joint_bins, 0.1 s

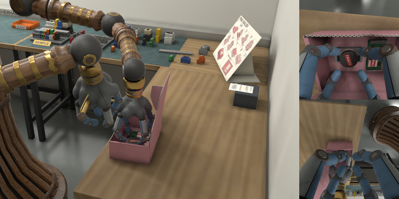R joints 55 86 -73 88 104 -97 -103, 721 -315 1116, -4 36 -93, -75 61 27, 30, tips 0 -24 179, 25 0 179, 0 25 179, -25 0 179. L joints 6 83 -92 69 84 -85 23, 755 -105 917, 0 0 -100, -76 65 0, 72, tips 0 46 179, 46 0 179, 0 -45 179, -45 0 178. Torso joints 315. Base. Camera 1128 -1170 1707, -25 84 -49, 95 30 2

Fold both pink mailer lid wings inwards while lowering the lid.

116 132 125 108 130 126 122 38 128 128 128 128 128 128 128 128 128 128 128 128 132 133 130 134 131 125 128 87 128 127 128 126 128 127 128 130 128 130 128 128 126 128 128 128
